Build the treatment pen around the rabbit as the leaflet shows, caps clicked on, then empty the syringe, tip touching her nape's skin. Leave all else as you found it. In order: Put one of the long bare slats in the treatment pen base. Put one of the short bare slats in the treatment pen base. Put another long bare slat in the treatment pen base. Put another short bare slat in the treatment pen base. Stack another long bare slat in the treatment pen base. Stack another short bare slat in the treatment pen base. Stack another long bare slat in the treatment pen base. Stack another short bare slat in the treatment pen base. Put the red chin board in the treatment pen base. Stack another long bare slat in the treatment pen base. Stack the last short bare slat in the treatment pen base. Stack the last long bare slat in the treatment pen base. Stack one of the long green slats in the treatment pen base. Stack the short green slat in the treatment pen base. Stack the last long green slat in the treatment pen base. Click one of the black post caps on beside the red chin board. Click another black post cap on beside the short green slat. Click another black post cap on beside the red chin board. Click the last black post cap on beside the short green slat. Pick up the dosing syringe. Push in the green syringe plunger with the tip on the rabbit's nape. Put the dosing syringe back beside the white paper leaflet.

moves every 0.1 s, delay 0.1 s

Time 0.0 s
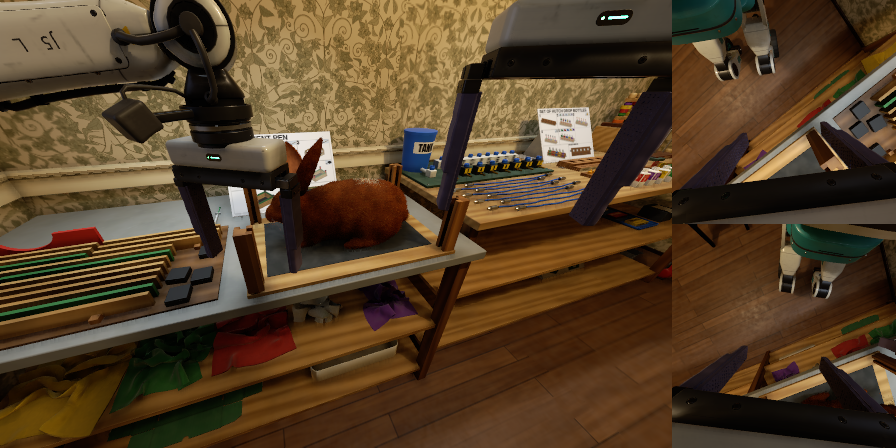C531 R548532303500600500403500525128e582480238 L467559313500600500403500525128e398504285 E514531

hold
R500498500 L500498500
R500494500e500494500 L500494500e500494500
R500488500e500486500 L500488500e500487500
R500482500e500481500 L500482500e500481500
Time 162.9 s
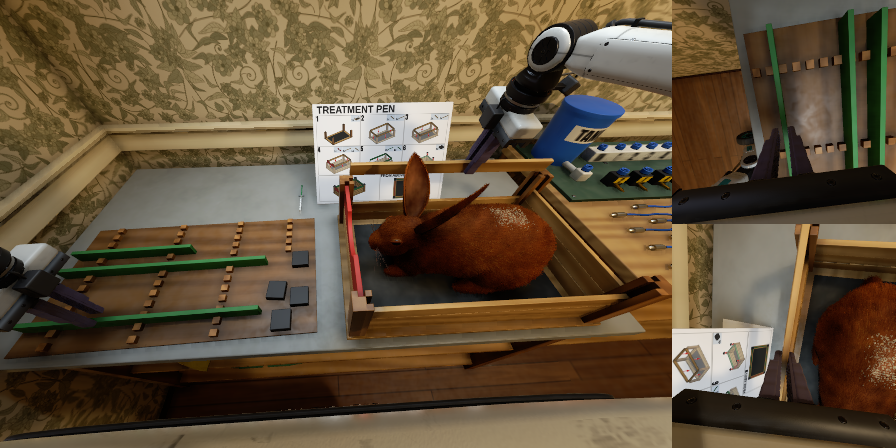C550 R584589366498598519505519402009e609519281 L373622283500600499492501600015e361539211 E497550

hold
L500499500
R500500500 L500501500
R499501500 L500505500
R499503500 L500509500
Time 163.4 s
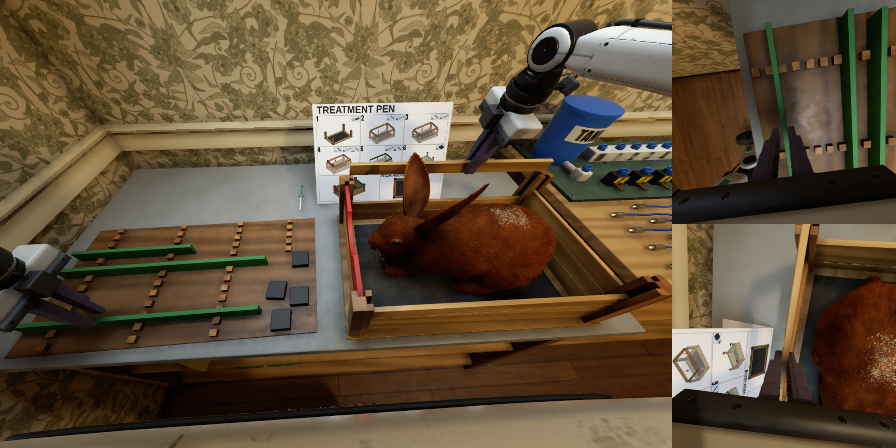C550 R584589366498598519505519402009e609519281 L373622283500600500492501600015e361539211 E497550

R499506500 L499511500
R500506499 L499511500
R501504497500501500500 L500511500
R502502497 L500510500
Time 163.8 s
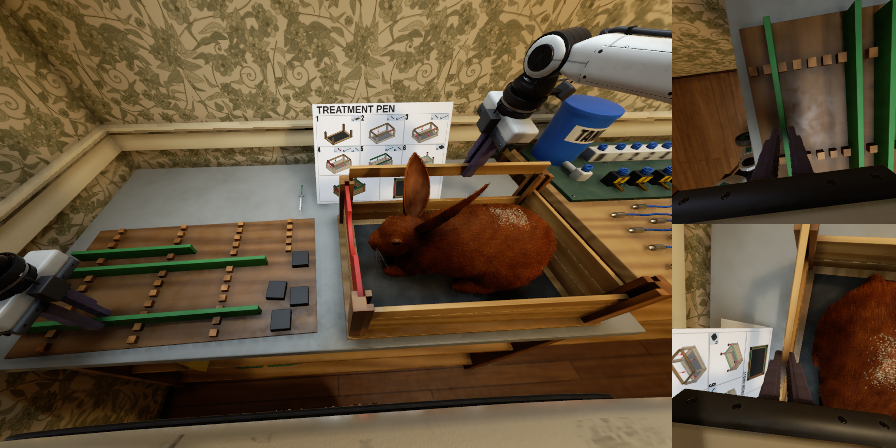C550 R584592365498598519505519402009e609520281 L373627284500600499492501600015e361539213 E497550

R503501500 L500509500
R503501502 L500507500
R501502501499500499500
hold
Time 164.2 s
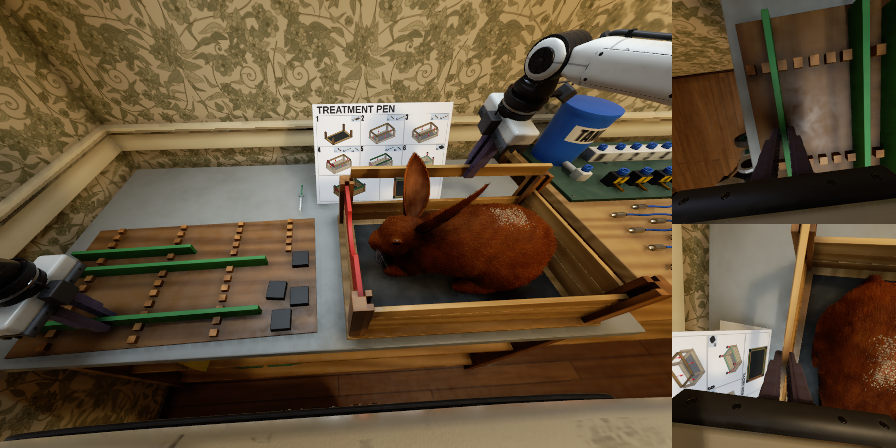C550 R585592365498598519504519402009e609520281 L373631283500600499492501600015e361538214 E497550

R501501498500499500500
R501502498497499499500
R501502501492500499500
R500504502488500499500
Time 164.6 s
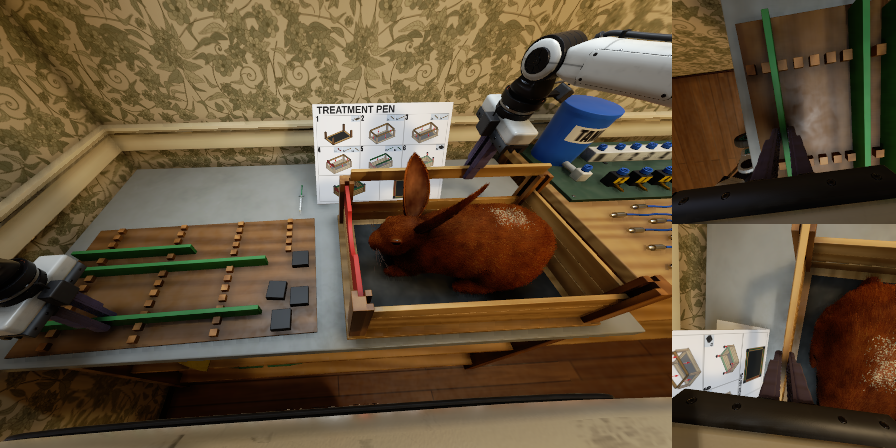C550 R585593365499599517505517402009e608520282 L373631284500600499492501600015e361539214 E497550

R500505502488500499500
R500504501492500499500
R500502500
R500500500499500500500
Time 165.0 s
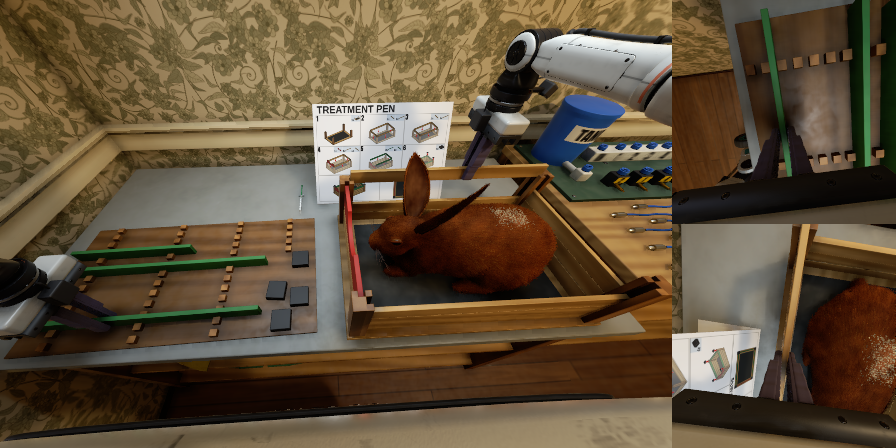C550 R585595365500600500505500400009e596523291 L373631283500600499492501600015e361538214 E497550

hold
R500500500
hold
R500503500 L500500500500500500485
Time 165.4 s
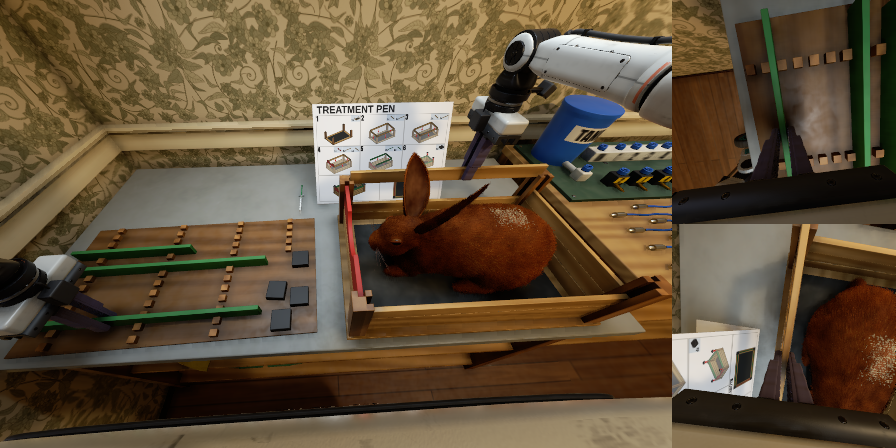C550 R584595365501600499505499400009e595524292 L373631283500600499492501600015e361538214 E497550

R500509500
R500520500 L500500500
R500530500e500510501
R500533500
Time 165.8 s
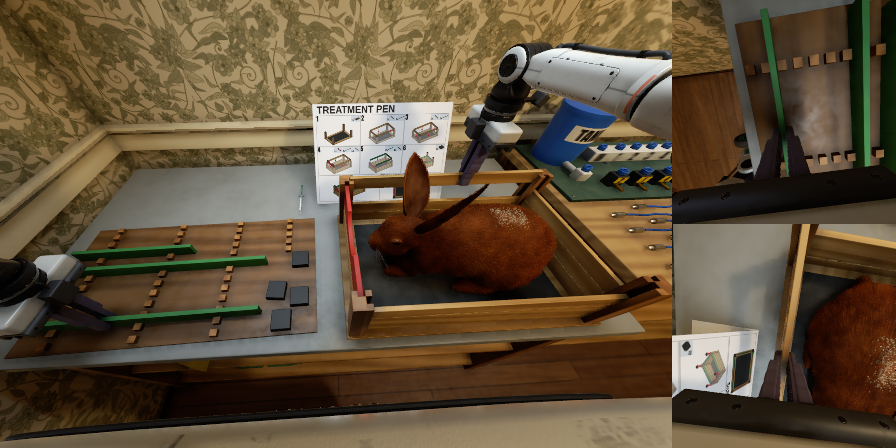C550 R584599365501600499505499400009e596526292 L373631284500600499492501600010e361538214 E497550

R500528501
R500521500
R500514500
R500507500
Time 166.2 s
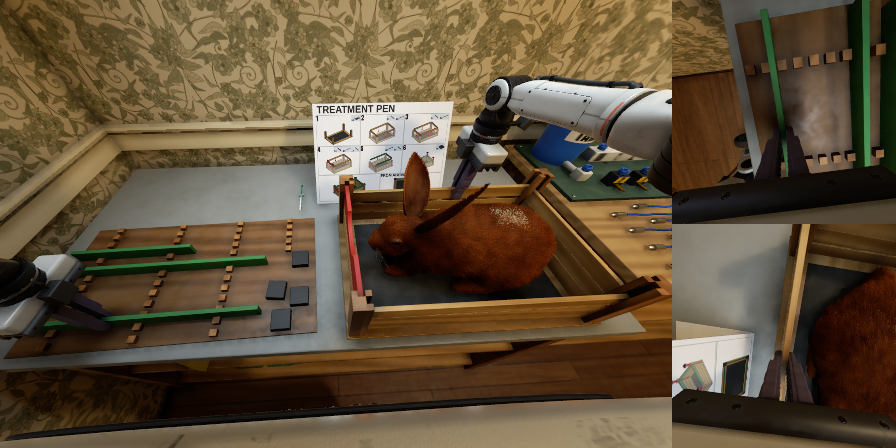C550 R584612365500600499505499400009e595531293 L372630284500600499492501600009e361538214 E497550

R500503500
hold
hold
R500502500500500500517
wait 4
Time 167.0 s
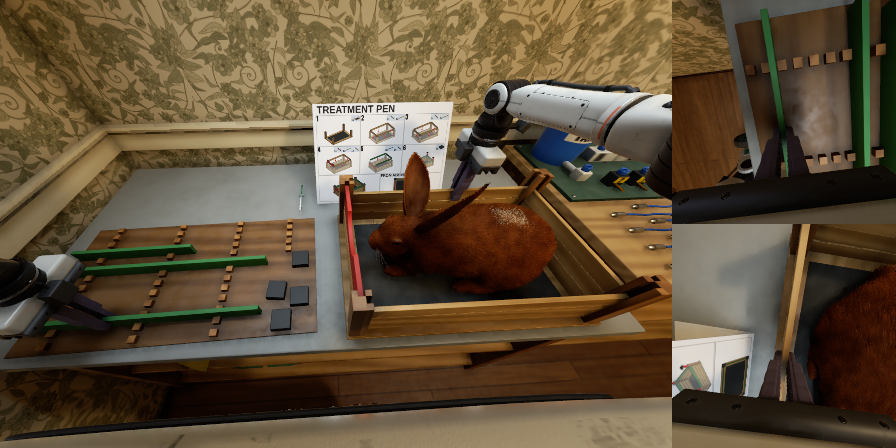C550 R584613366500600500505500400009e595532293 L373630284500600500492500600009e361538214 E497550

hold
R500494500 L500496500
R500486500 L500489500
R500472500 L500477500
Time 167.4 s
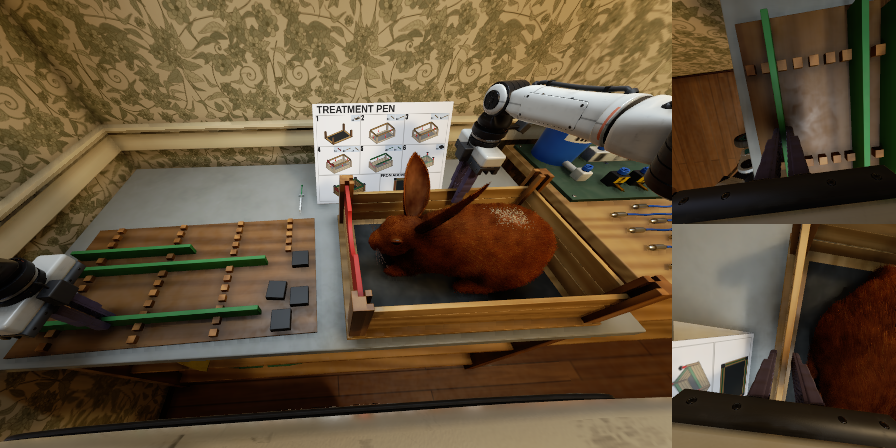C550 R584614365500600499505499400026e595532293 L372630284500600500492500600009e361538214 E497550

R500455500e500477497 L500463500
R500443499e498472497 L503455500e501504491
R500439499e495473497 L510452499e500504496
R497439498e492474497 L521455499
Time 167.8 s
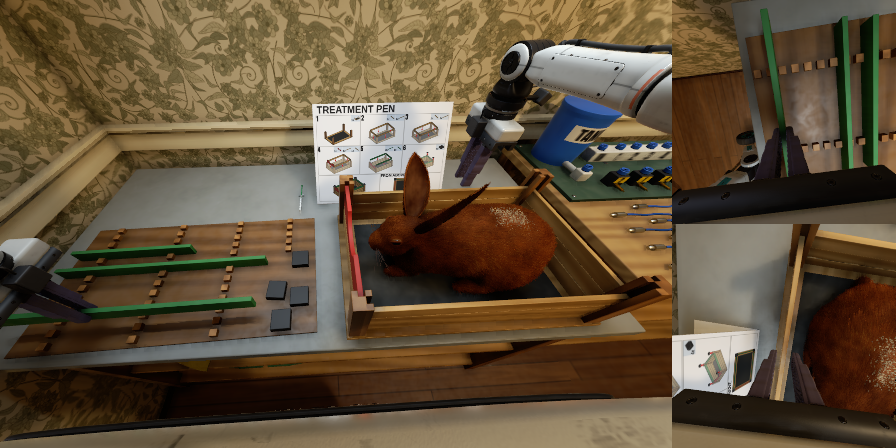C550 R584595366500600500505500400026e596523291 L373615284500600500492500600009e362539210 E497550

R492439495e490474497 L534460498499501500500
R484442490e492474495 L542463498
R476446485e493473493 L545464498500501499500
R470454477 L546466498500501499500
